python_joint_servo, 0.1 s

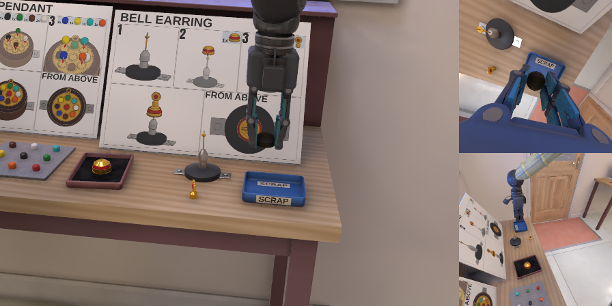R joints 132 15 32 95 -41 -53 -30, 786 -90 112, 0 0 -100, 94 -34 -1, 31. Torso joints 524. Camera 454 -835 425, 31 86 -40, 95 -32 5
arm.servo_j([2.304, 0.256, 0.551, 1.655, -0.720, -0.932, -0.517])
arm.gripper.move(0.031)
torso.move(0.524)

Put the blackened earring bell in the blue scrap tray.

arm.servo_j([2.266, 0.251, 0.523, 1.633, -0.736, -0.897, -0.473])
arm.gripper.move(0.025)
